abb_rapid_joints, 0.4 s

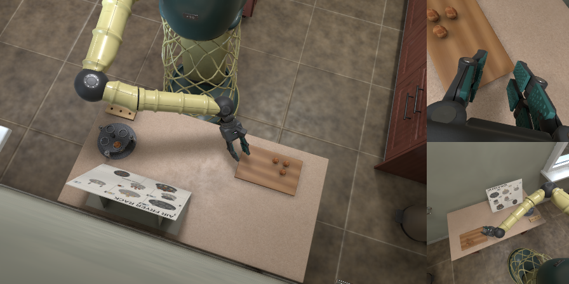R joints 83 9 72 109 32 59 81, 628 295 115, 51 46 -73, 66 -75 0, 42. Torso joints 813. Camera 1051 211 1442, -32 -3 -95, -18 98 3
MoveAbsJ [82.7,8.6,71.5,109.1,31.8,59.3,80.5], vmax, fine, tool0;
g_MoveTo 41.7;
Set_torso [813.3];

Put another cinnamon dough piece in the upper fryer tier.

MoveAbsJ [80.8,-1.6,72.8,99.5,33.2,58.4,78.3], vmax, fine, tool0;
Set_torso [814.4];
